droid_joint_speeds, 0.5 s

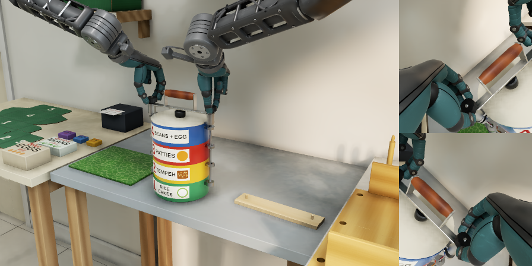R joints -35 45 -68 121 -68 -57 86, 66 -87 1009, 12 4 -99, 95 29 13, 20, tips 13 29 124, 24 63 125, 6 64 125, -10 41 57. L joints -29 45 -76 120 -67 -67 92, 61 91 1010, 13 -2 -99, -97 20 -13, 21, tips 15 -29 124, 24 -65 126, 6 -64 125, -10 -42 57. Torso joints 675. Base. Camera -814 -603 1294, 80 50 -33, 53 -85 0

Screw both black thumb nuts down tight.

[-0.26, -0.83, 0.27, -0.33, -0.13, -0.94, 0.78, 0.95, 0.000, -0.007, 0.003, 0.001, 0.005, 0.001, 0.001, 0.004, 0.003, 0.000, 0.002, -0.001, 0.80, 0.51, -0.37, 0.18, 0.92, 1.26, -1.36, 0.95, 0.003, -0.016, -0.006, -0.001, 0.007, -0.004, 0.000, 0.008, -0.003, 0.000, -0.002, -0.002, 0.002, 0.000, 0.000, 0.000]
